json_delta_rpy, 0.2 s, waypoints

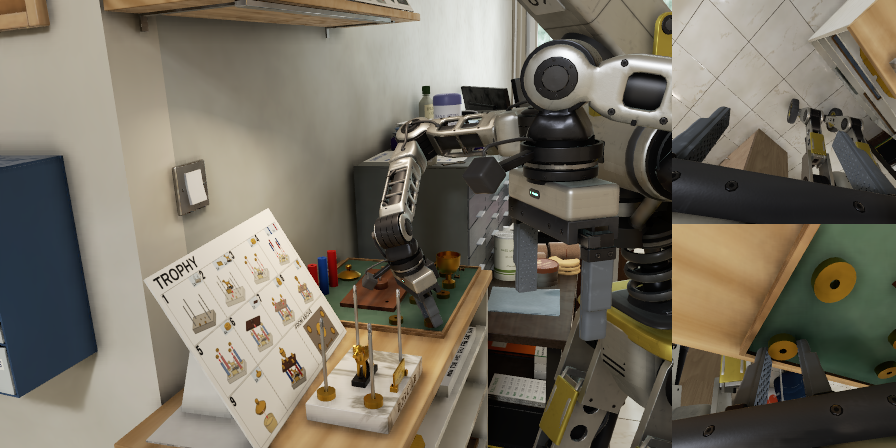R 269 -257 29, -37 -6 -93, 15 -99 0, 29. L 342 344 305, 0 0 -100, 0 -100 0, 110. Base. Camera 629 843 535, -15 -96 -25, -98 17 -6

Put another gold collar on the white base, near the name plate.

{"right": {"position": {"x": 9.0, "y": 12.8, "z": 73.9}, "rotation": {"roll": 0.2, "pitch": 0.4, "yaw": -0.4}, "grip": 0.19}, "left": {"position": {"x": -0.1, "y": -0.4, "z": 0.5}}}
